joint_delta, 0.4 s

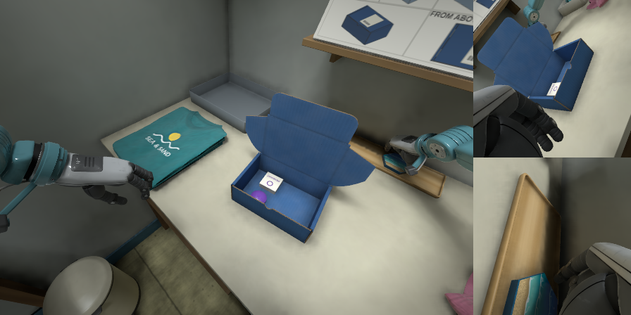R joints 75 60 -84 64 57 -32 2, 616 -545 828, 9 -43 -90, 98 22 0, 65, tips 15 -8 124, 15 101 125, 6 43 74. L joints 28 62 -12 135 86 -73 -20, 385 214 969, 13 -6 -99, -36 93 -10, 27, tips 15 -26 124, 21 -68 126, 4 -68 125. Torso joints 273. Base. Head 0 47. Camera 161 0 1327, 68 0 -73, 0 -100 0

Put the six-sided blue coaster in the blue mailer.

R487491500485495515504498t500502500i500497500m500500499 L500500500500500500500501t500501500i500500500m500500500 B500500500
